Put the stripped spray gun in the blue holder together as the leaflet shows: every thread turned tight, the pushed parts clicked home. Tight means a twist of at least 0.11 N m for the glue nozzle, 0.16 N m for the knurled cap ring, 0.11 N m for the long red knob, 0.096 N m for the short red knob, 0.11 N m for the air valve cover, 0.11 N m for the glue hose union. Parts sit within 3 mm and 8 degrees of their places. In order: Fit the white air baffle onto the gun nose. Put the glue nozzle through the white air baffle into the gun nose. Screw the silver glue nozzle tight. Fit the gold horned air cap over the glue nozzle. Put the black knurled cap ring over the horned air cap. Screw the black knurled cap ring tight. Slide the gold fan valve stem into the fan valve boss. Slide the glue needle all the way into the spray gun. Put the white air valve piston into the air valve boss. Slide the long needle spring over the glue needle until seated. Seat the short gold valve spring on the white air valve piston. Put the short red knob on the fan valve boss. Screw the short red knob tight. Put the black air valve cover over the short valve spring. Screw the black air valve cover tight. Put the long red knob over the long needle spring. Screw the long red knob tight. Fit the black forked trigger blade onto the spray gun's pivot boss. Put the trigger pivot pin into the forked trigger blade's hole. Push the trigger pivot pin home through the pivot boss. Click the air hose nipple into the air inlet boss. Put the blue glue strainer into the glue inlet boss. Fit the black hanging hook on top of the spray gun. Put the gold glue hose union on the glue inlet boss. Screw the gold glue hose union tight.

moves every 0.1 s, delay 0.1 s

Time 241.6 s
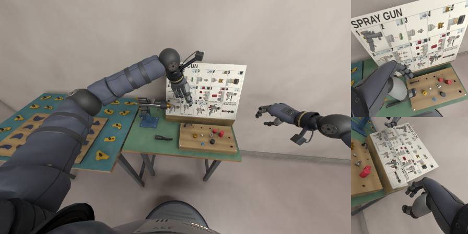C547 R604605341505591541449467580030t515524625i524569626m506569625r490540566l478539559e638557228 L519591357536586465500463407030t515476624i524431625m507430625r490460567l479461559e426562322

L547526487510507508500
L545528486510507508500
L543530486511508508500
L539530487511509508500
L534531488511509508500
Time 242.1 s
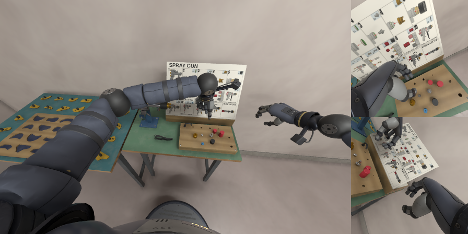C547 R604605341504591541449467580030t515524625i524569626m506569625r490540566l478539559e638557228 L543607350517596479490480402030t515476624i524431625m507430625r490460567l479461559e450563324

L527530489511508507500e531504494
L521527491511509507500
L514523494510509506500
L508520496509508505500e512512495
L503515498505504503500e506513496
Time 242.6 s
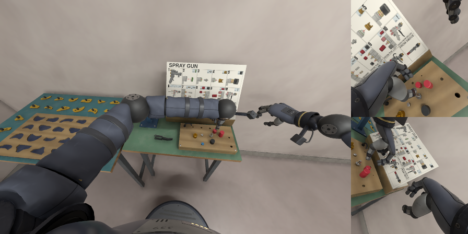C547 R604605341504591541449467580030t515524625i524569626m506569625r490540566l478539559e638557228 L555622346502600497475497403030t515476624i524431625m507430625r490460567l479461559e466567320

L501510499502501501500e502514496
L499504500
L499502500
hold
hold
